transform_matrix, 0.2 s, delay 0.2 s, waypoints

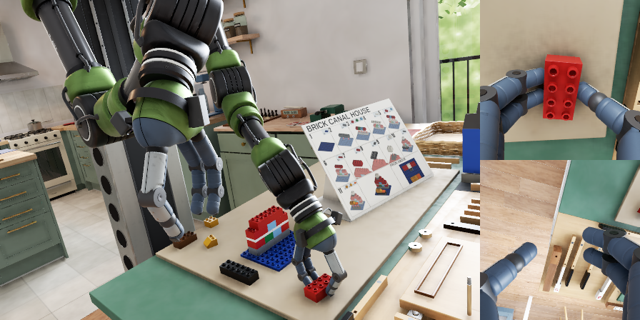R 600 -320 316, 0 0 -100, -33 94 0, 45, tips 0 -32 145, 12 30 146, -12 31 146. L 565 -34 30, 0 0 -100, 99 -17 0, 27, tips 0 23 145, 12 -21 146, -12 -21 146. Base. Camera 921 -531 467, -70 67 -25, 71 68 -17
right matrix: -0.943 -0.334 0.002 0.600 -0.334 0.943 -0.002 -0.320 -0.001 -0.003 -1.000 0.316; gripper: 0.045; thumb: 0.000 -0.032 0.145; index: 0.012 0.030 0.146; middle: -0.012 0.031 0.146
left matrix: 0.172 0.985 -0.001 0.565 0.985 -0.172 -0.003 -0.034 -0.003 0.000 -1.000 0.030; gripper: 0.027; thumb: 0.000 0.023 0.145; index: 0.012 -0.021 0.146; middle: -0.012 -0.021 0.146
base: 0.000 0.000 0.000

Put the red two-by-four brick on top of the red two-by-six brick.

right matrix: -0.943 -0.334 0.002 0.601 -0.334 0.943 -0.003 -0.320 -0.001 -0.004 -1.000 0.316
left matrix: 0.164 0.987 0.000 0.563 0.987 -0.164 -0.003 -0.033 -0.003 0.001 -1.000 0.037; gripper: 0.012; thumb: 0.000 -0.001 0.135; index: 0.012 -0.002 0.139; middle: -0.012 -0.001 0.139
